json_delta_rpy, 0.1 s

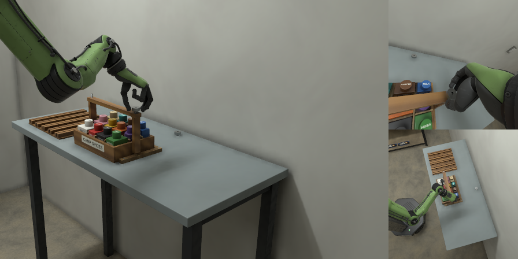R 461 -445 182, -1 -1 -100, 37 -93 0, 30, tips 15 22 124, 24 67 124, 6 68 125, -10 42 57. Base. Camera -808 -908 557, 93 19 -32, 21 -98 4

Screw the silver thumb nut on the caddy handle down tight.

{"arm": {"rotation": {"roll": -3.1, "pitch": 2.6, "yaw": 8.2}, "grip": 0.25, "thumb": {"thumb_x": 0.4, "thumb_y": 9.6, "thumb_z": 0.1}, "index": {"index_x": 0.0, "index_y": -3.6, "index_z": 1.0}, "middle": {"middle_x": 0.0, "middle_y": -5.9, "middle_z": 0.0}, "ring": {"ring_x": 0.0, "ring_y": -1.0, "ring_z": 4.2}}}
